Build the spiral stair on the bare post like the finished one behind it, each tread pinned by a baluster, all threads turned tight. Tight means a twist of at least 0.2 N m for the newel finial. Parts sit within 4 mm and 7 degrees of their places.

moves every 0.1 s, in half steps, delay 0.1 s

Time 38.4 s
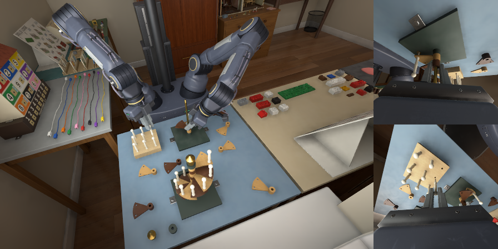C546 R450629376515598491551500586010e389540432 L487640385442580513478500403018e560568441

hold
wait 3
R508498508500498500500 L500500502500500500514
R521494515500496500500
R540490529500494500500
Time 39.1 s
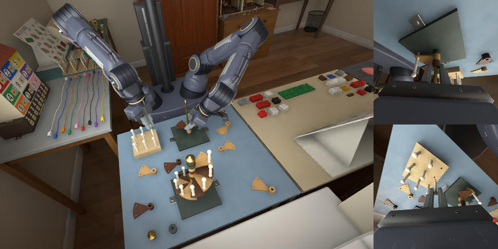C546 R451629377515598491551500586010e389540432 L487640385442580513478500403018e560568441

R559486537500490500500
R572482549500488500500
R580480553500486500500 L502498500
R582480553500486498500 L508488500
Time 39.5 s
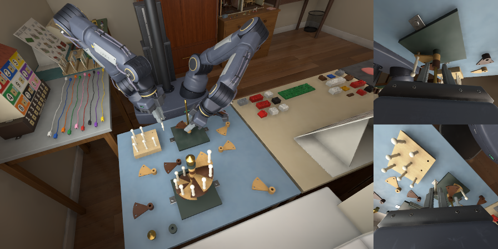C546 R464626385516598492545500590010e392540429 L487641385442580513478500403032e560568441

R578482550502488499500 L517476496
R565490545502490499500 L527458490500498500500
R551498535500492500500 L536448478500496500504
R528508521 L541448450500492500500
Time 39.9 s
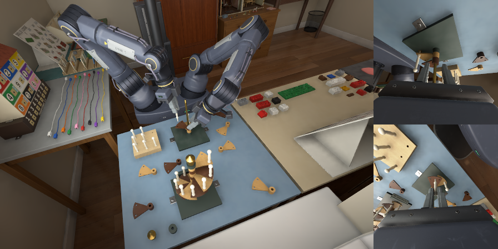C546 R478623394516598494537499593010e398540424 L491635384441580513479500402032e560567443

R510514509 L540454423500490500500
L533462407500488500500
R498504500 L524464403500486500500
L506468401500486500500
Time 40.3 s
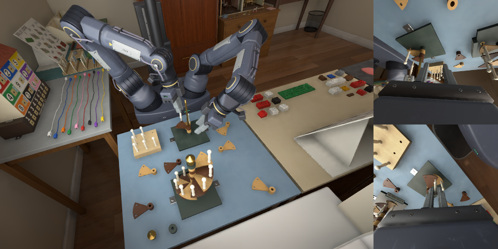C546 R481625396516598494536500593010e401540422 L499626368441580509486500401036e558569438

L481470403500486500500
L444478418500486500500
L416486440498486500500
L399492458498486500500
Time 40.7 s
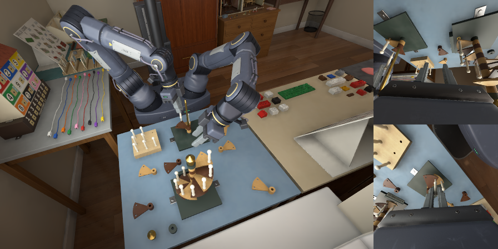C546 R481625396516598494536500593010e401540422 L493620350440580503495501400036e548575425

L392496469498486500500
L391498473498486500500
L391502475500486500500e442510469
L395512474500486502500
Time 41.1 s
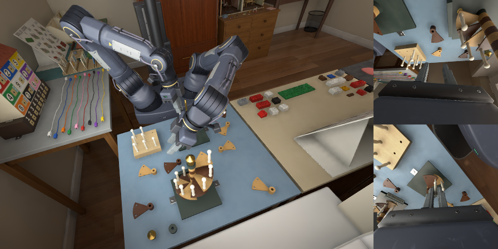C546 R481625396516598494536500593010e401540422 L472620343440580497505500400036e536574418

L401528475500486502500
L430556483498486500500
L457580489498488500500
L481588495500488500500
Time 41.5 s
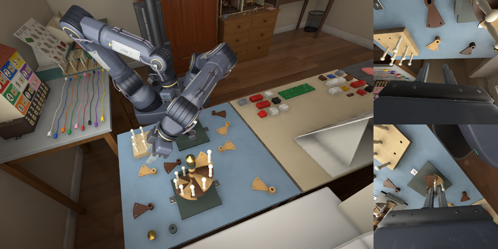C546 R481625396517598494536499593010e401541422 L454628338441580491515500401036e526578413

L494578499500490500500
L501554502
L503534503
L501514502
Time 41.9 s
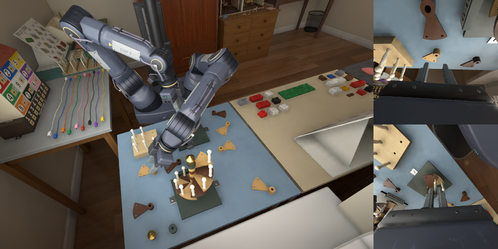C546 R481625396517598494536499593010e401541422 L453643338441580488520500402036e526582411

hold
hold
hold
R501504502 L500504502
R503510503 L500514502
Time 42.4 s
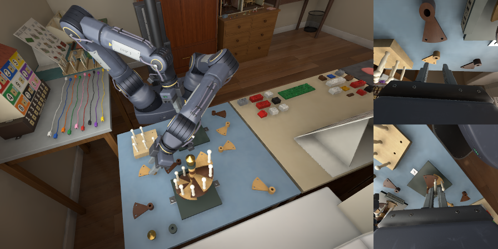C546 R481625396517598494536499593010e401541422 L453644338441580488520500402036e527583411

R503516503 L500526502
R501518502 L500530500
R500520502 L501526502
R500520502 L501518502500500500464
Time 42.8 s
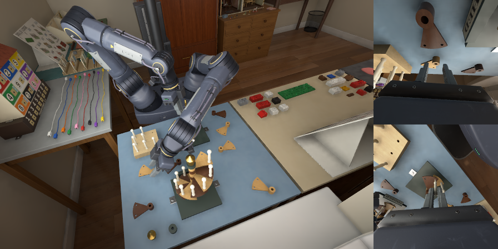C546 R481629396517598494536499593010e402541421 L452649338441580488520500402036e527585410

R500520502
R500516502
R500508502
R500502502 L500498502
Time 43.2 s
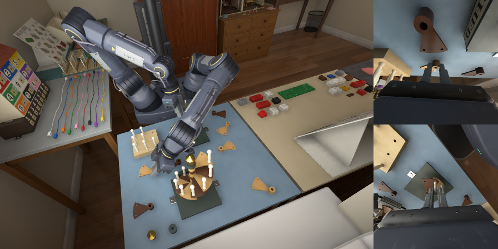C546 R481633396517598494536499593010e404541420 L453651338441580489520500402018e527586409

hold
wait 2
L500496502
L500486502
L500472502
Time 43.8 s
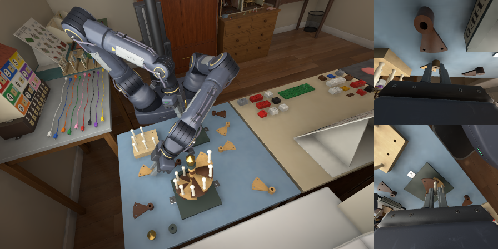C546 R481633396517598494536500593010e404541420 L452651338441580489520500402018e527586409

L500452502
L500442502
L501448502
L500464502
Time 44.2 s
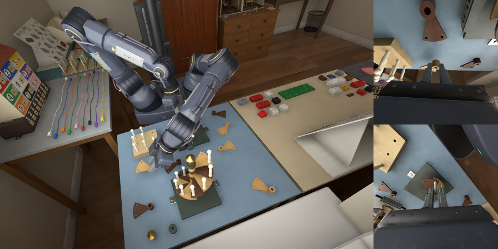C546 R481633396517598494536500593010e404541420 L452642338441580488520500402018e527582411

L500482502
hold
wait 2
R500500500
R498500500500498500513
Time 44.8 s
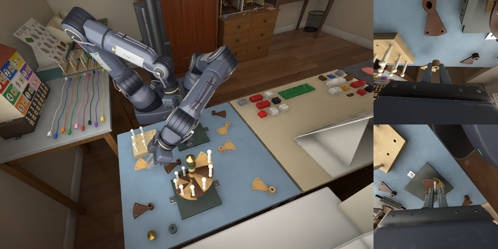C546 R481633396517598494536500593009e404541420 L452638338441580489520500402018e526580412

hold
hold
hold
hold
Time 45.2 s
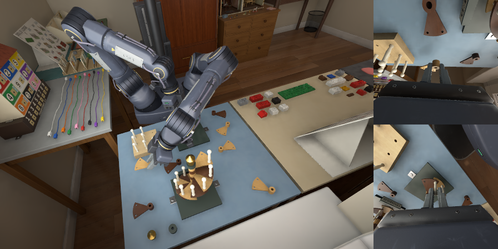C546 R481633396517598494535499594009e403541420 L452639338441580489520500402018e526580412

hold
R500496502 L501496502
R500484502 L507488504
R498468500498504500500 L515474508500498502500
